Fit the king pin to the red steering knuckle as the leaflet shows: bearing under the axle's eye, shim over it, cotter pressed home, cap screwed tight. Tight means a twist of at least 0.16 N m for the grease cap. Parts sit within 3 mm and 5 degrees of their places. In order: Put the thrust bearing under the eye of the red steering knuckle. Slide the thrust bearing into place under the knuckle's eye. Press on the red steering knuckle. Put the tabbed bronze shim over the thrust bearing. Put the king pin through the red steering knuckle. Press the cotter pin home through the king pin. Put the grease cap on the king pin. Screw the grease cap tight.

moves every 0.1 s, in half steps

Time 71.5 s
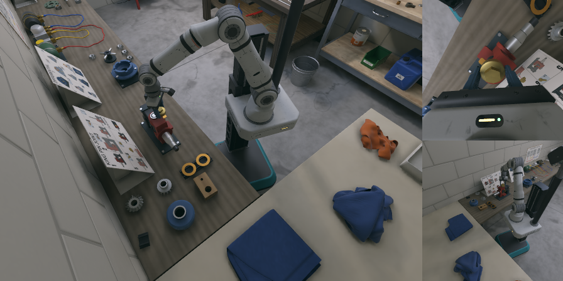C557 R430714429500600500487500401055e513612442

R445524507500492500500
R455520504500492500500
R475516502
R492514501500498503500
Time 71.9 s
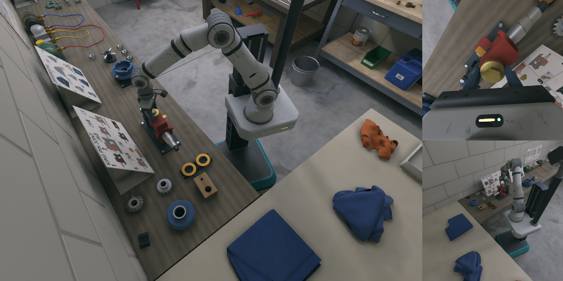C557 R422719430500600500492500400055e504617441

R500514500
R501512498500508500500
R501508498500550500500
R500504500500596500500
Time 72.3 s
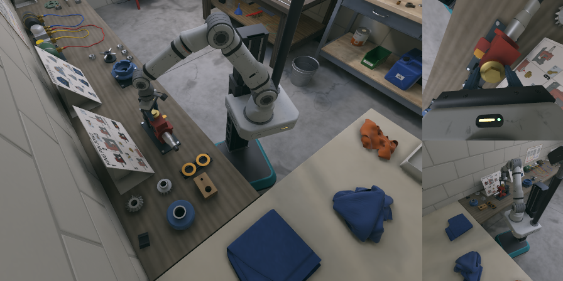C557 R422720430499600500470500405055e503618441

R500504500500622500500
R500504500500628500500
R500504500500628500500
R500504500500628500500
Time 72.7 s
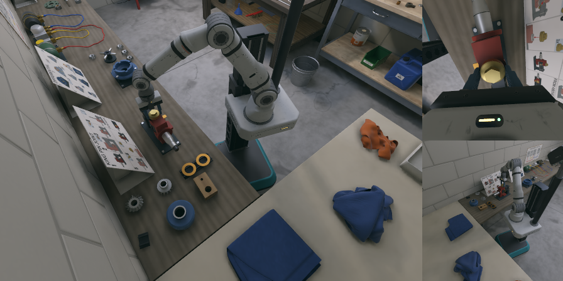C557 R422720430499600500407499463055e503618441

R500504500500628500500
R500504500500630500500
R500504500499630502500
R500504500500628500500
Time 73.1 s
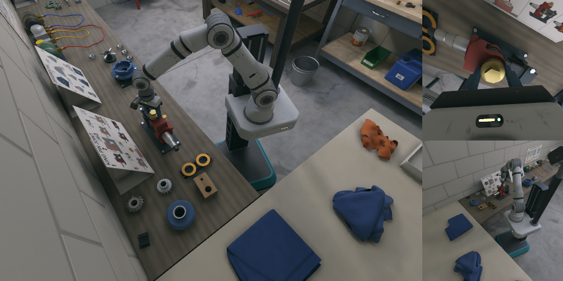C557 R422720430499600500413499550055e503618441

R500504500500628500500
R502504501500628500500
R503504500500630500500
R503504500500630500500
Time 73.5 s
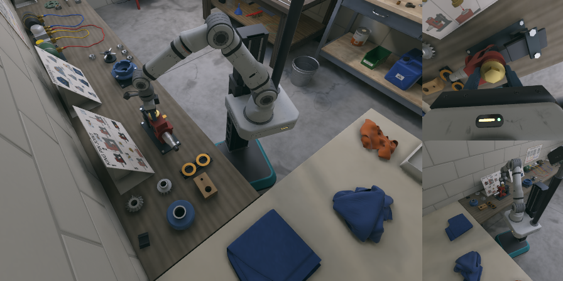C557 R422721430499600500485500599055e503618441

R503504500500628500500
R503504500500628500500
R501504498500628500500
R501504498498628499500
